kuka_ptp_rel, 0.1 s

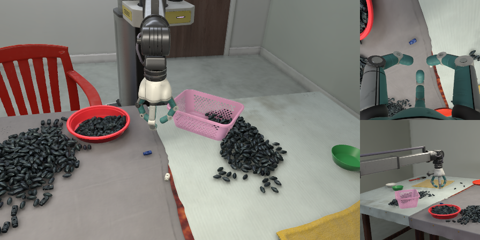R joints 20 248 250 0 -90 -50, 932 -321 121, 0 0 -100, 86 51 0, 29, tips 0 -23 133, 19 11 133, -19 11 133. Torso joints 607. Camera 1637 -589 613, -76 38 -53, 42 91 5

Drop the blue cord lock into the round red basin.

GRIP(29.1)
SET_torso({t1 -10.0})
